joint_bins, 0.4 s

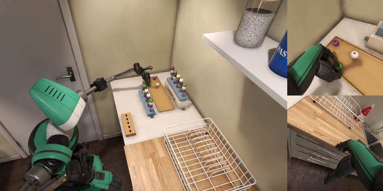R joints 79 118 -25 130 110 -74 26, 401 -356 93, 0 0 -100, 100 0 0, 96, tips 15 -12 123, 21 106 124, 4 106 125, -13 107 122, -28 104 102. L joints 100 54 -51 61 45 -88 74, 700 520 11, 28 -22 -94, -33 -94 12, 23, tips 15 -19 124, 15 -73 126, 7 -43 74, -10 -41 66, -21 -39 59. Torso joints 101. Base. Camera 541 -723 988, 7 74 -67, 100 -9 0

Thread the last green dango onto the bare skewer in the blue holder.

128 128 128 128 128 128 128 255 128 128 128 128 128 128 128 128 128 128 128 128 128 128 128 121 129 128 130 128 133 131 34 128 124 128 129 135 128 128 128 128 128 128 128 128 128 128 128 128 128 128
